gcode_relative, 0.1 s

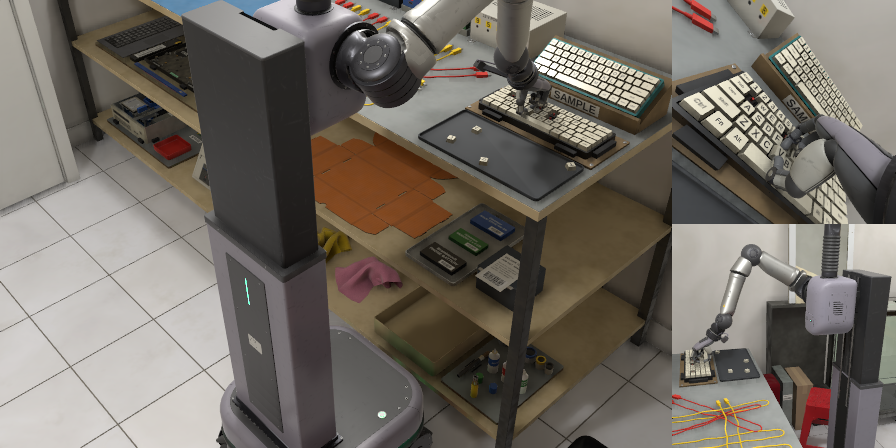R 539 -133 30, 0 0 -100, 100 -6 0, 5, tips 15 26 90, 15 51 91, 6 38 53, -8 35 47. Base. Camera -784 -1043 976, 50 60 -62, 75 -66 -4

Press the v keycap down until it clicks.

G91 G1 X0.0 Y0.0 Z0.0 A0.0 B0.0 C0.0 S2.7
M100 (thumb) 0.0 -3.0 1.0
M100 (index) -0.5 2.5 1.0
M100 (ring) 0.0 -0.9 0.0
